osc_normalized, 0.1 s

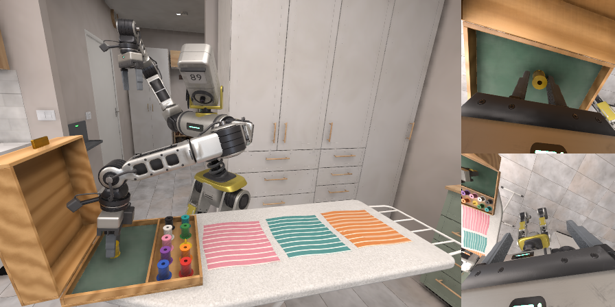R 316 -129 1338, 0 0 -100, 0 -100 0, 110. L 556 203 915, 11 -8 -99, -56 -83 0, 34. Base. Camera 708 748 1310, -72 -64 -26, -67 74 2

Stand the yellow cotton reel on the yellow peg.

[0.000, 0.000, 0.000, 0.000, 0.000, 0.000, -1.00, 0.000, 0.000, 0.000, 0.000, 0.000, 0.000, 0.63, 0.000, 0.000, 0.000]
